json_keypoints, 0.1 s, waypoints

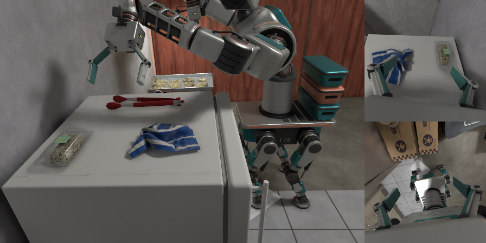R 446 5 962, -15 0 -99, 0 -100 0, 144. L 685 687 1007, 15 69 -71, 97 -22 -1, 144. Camera 442 1355 1238, 8 -88 -47, -100 -6 -7
{"right": {"points": [465.0, 4.8, 1080.2, 446.4, 86.7, 961.5, 446.3, -77.3, 961.8]}, "left": {"points": [667.0, 604.4, 1091.5, 764.8, 669.0, 1005.6, 605.0, 705.7, 1007.8]}}

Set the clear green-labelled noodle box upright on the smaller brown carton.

{"right": {"points": [465.5, 4.9, 1079.9, 446.8, 86.8, 961.3, 446.8, -77.1, 961.4]}, "left": {"points": [700.4, 602.8, 1058.4, 791.0, 667.1, 964.7, 630.2, 697.9, 973.8]}}
